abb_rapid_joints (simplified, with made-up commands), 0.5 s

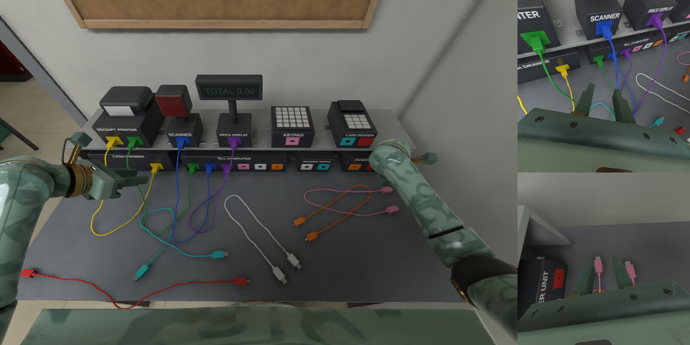R joints 26 32 -22 87 39 -121 131, 482 -457 83, 13 -60 -79, -98 -21 0, 33. L joints -3 36 14 124 85 -92 8, 431 324 196, 58 -37 -72, -54 -84 0, 34. Torso joints 400. Base. Head 0 53. Camera 120 0 628, 60 0 -80, 0 -100 0
T_ROB_R: MoveAbsJ [26.0,31.7,-21.6,86.5,39.4,-121.0,130.6], v10, fine, tool0;
T_ROB_R: g_MoveTo 32.7;
T_ROB_L: MoveAbsJ [-2.6,36.2,14.3,123.9,85.1,-91.6,7.7], v10, fine, tool0;
T_ROB_L: g_MoveTo 33.9;
Set_torso [399.7];
Set_base [0.0,0.0,0.0];
Set_head [0.0,53.1];

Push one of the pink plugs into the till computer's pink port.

T_ROB_R: MoveAbsJ [33.8,28.5,-26.4,70.2,33.1,-111.4,129.8], v150, fine, tool0;
T_ROB_L: MoveAbsJ [-2.6,36.2,14.3,123.9,85.2,-91.6,7.6], v10, fine, tool0;
Set_base [-0.1,0.0,0.0];
